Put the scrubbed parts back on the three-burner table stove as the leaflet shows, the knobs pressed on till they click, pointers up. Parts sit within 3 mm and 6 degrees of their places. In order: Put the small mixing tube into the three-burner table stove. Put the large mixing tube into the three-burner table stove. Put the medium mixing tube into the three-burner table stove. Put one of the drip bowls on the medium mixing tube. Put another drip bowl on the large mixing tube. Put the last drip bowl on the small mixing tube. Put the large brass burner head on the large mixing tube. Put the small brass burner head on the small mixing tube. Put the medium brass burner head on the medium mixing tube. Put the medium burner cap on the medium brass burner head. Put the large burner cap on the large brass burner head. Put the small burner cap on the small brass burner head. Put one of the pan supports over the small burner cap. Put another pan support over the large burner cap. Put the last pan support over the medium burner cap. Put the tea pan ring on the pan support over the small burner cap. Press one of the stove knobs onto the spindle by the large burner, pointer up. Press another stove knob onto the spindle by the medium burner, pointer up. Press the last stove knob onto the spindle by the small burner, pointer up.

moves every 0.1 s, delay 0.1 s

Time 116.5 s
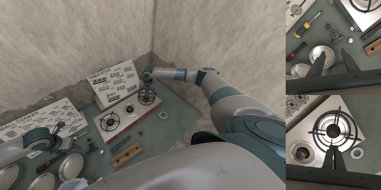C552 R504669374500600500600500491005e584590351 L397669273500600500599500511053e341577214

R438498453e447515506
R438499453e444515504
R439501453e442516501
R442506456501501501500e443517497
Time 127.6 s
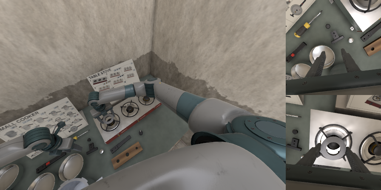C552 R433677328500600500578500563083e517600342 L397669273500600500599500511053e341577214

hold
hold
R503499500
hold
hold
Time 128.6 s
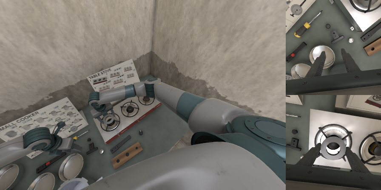C552 R433679328500600500578500563083e517601342 L397669273500600500599500511053e341577214

R501517500
hold
R501506499500500501514
hold
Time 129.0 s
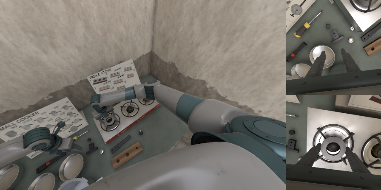C552 R433683328500600500578500563097e517603340 L397669273500600500599500511053e341577214

hold
hold
R501498500
R502494500
R503487499500499500500
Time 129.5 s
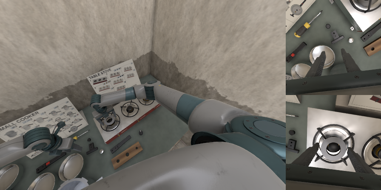C552 R433684328500600500578500563097e517603340 L397669273500600500599500511053e341577214

R510477498500497500500
R518469496501492500500e514484515
R529472493502482502500e525482520
R537479491503470503460
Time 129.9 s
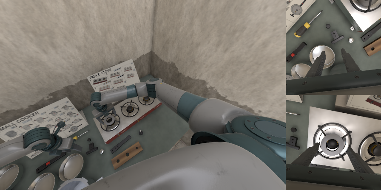C552 R437676327499600501573500569097e521599344 L397669273500600500599500511053e341577214

R540488491503462504460
R539494491503458505460
R537497491502456505471
R536499490502455506500
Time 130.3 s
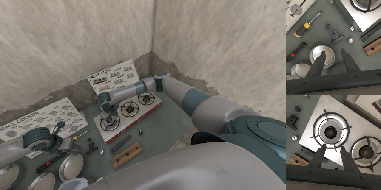C552 R447673325494600503543500590034e530596349 L397669273500600500599500511053e341577214

R536500489501455506500
R536500489500455506500
R536500488499456506500e542484511
R536500488499456506500e541483510
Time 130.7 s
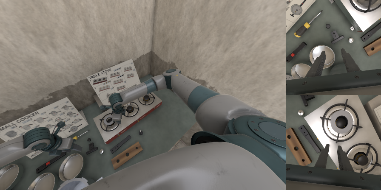C552 R459673322486599499490500600028e547592354 L397669273500600500599500511053e341577214

R537501488498455506500e541482509
R537502488497455506500e538483507
R537505487496455506500e535485505
R537507487496455506500
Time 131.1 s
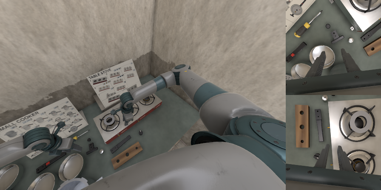C552 R471674319483598488445500583028e559587357 L397669273500600500599500511053e341577214

R537509488495455505500
R537511488495455504500
R537513488494456504500
R536515488494456503500
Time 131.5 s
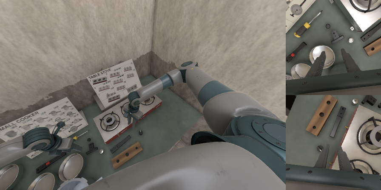C552 R480677315486596477415500553028e565584357 L397669273500600500599500511053e341577214

R536517489493455502500
R534520490493455501500
R531528492493455501500
R526535493494458500500e477514497
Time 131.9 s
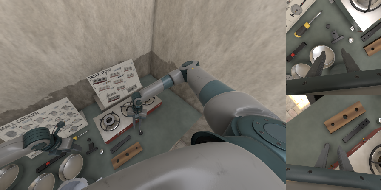C552 R492684312500594465400500502028e566584357 L397669273500600500599500511053e341577214

R519540495495468500500e477518495
R512538497497479500500
R507528498499489500500
hold
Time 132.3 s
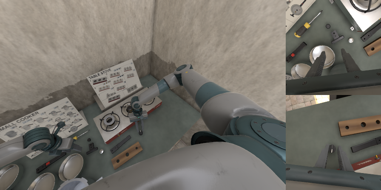C552 R497696311511592462404500474028e560589355 L397669273500600500599500511053e341577214

hold
hold
hold
hold
R501512499
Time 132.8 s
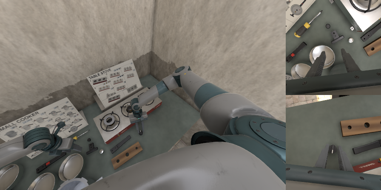C552 R497697311511592463404500472028e559590355 L397669273500600500599500511053e341577214

R501523499
R502530499
R502528500
R502521500
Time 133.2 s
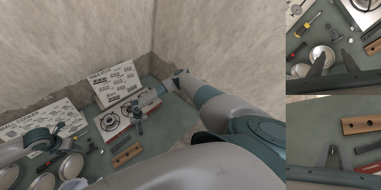C552 R497705311511592462404500472028e558595353 L397669273500600500599500511053e341577214

R501512500
R501506499
R501502499500500500472
hold
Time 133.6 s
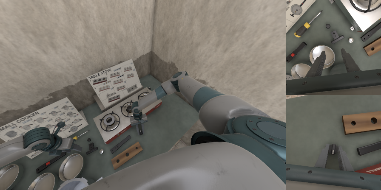C552 R497708311511592462404500472012e558597352 L397669273500600500599500511053e341577214

hold
hold
R501497499
R501485500501500501500
R502471502503499501500e506479510
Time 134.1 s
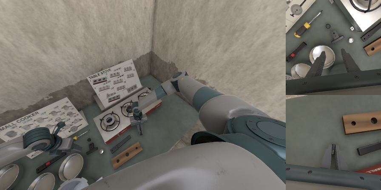C552 R497707311511592462404500472011e558597352 L397669273500600500599500511053e341577214

R509459509511497504500e514466514
R518455517520494506500
R528462528529492509500
R535474536534491512500
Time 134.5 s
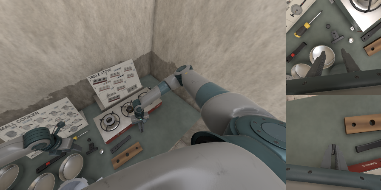C552 R501695316507598480405500467011e564586357 L397669273500600500599500511053e341577214

R538485540537490515500e562497491
R539491542538490517500e580520474
R539494542538490518500e594535458
R539494543538490519500e602538443
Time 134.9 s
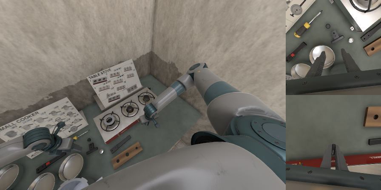C552 R511692327493599513409499458011e579585355 L397669273500600500599500511053e341577214

R539493543538491520500e604534431
R540492543538491520500e600526423
R540492540537491520500e590518421
R540492537535491519500e576511425
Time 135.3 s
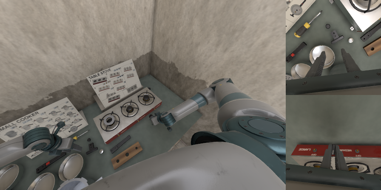C552 R523690342468580551414498449011e616597331 L397669273500600500599500511053e340577214

R537496532532490518500e560508432
R534506528529491517500e540512443
R530517523527491516500e521518457
R524527515521492513500
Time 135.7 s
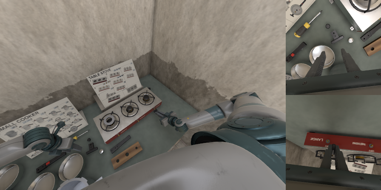C552 R532689352451555567419499442011e630599316 L397669273500600500599500511053e340577214

R516533507513494509500
R509529501
R504519499
R502508499501500500500
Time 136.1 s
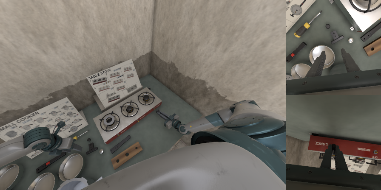C552 R537699355442539571422499437011e630607308 L397669273500600500599500511053e340577214

hold
hold
R500500500
hold
R495501506
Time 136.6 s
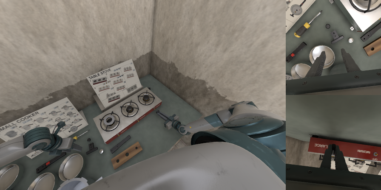C552 R537700355442539571422500437011e630608308 L397669273500600500599500511053e340577214

R489503513
R485503518
R486502518
R488501515
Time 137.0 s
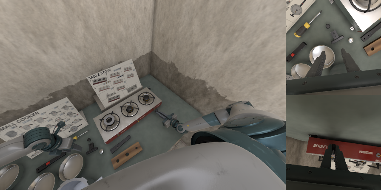C552 R533701359442539571422500437011e627610310 L397669273500600500599500511053e340577214

R489500514
R489499513
R487499516
R487499517
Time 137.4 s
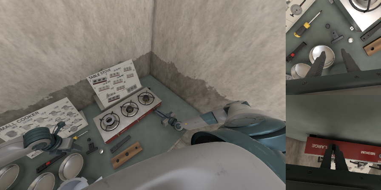C551 R530701363442539571423500437011e625611312 L396669274500600500599500511053e340578215

hold
R495500508
R498500504
R501500500
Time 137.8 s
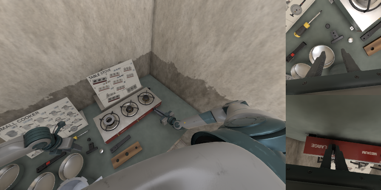C551 R529701364442540571422500437011e625611312 L396669274500600500599500511053e340578216

R504500497
R504500496
hold
hold
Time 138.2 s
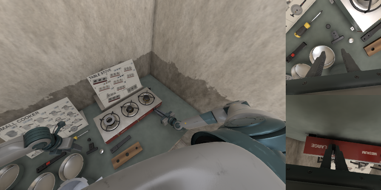C552 R531701362442540571422500437011e626610310 L397669273500600500599500511053e341577214

hold
R503500496501500501515 L501492498
L501487499
L501486499
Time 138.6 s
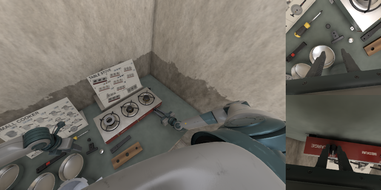C552 R531701362442539571422500437026e626611310 L397667273500600500599500511053e340577214

R502499498
R505498493
R510496487
R515491481e512490496
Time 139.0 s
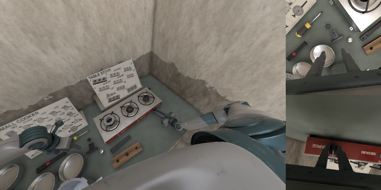C552 R532701360442539571422500437026e627610309 L397665273500600500599500511053e340576214

R516485479
R511477482
R503469488
R490461490
